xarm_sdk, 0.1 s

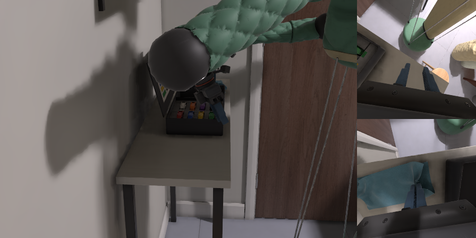R 787 -160 48, -1 0 -100, -65 76 1, 3. L 386 307 105, -34 -24 -91, -83 54 16, 34. Base. Camera -383 1341 593, 63 -69 -35, -74 -67 -2
right.set_servo_cartesian([786.7, -160.3, 48.1, 179.6, -0.2, -139.1])
right.set_gripper_position(20)
left.set_servo_cartesian([386.1, 307.1, 105.4, 169.8, -22.6, -119.3])
left.set_gripper_position(259)
base.move(0.0, 0.0, 0.0)

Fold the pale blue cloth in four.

right.set_servo_cartesian([786.3, -158.7, 23.2, 179.8, -0.1, -139.3])
right.set_gripper_position(34)
left.set_servo_cartesian([386.2, 307.3, 105.2, 169.9, -22.6, -119.3])
base.move(0.1, 0.0, 0.0)
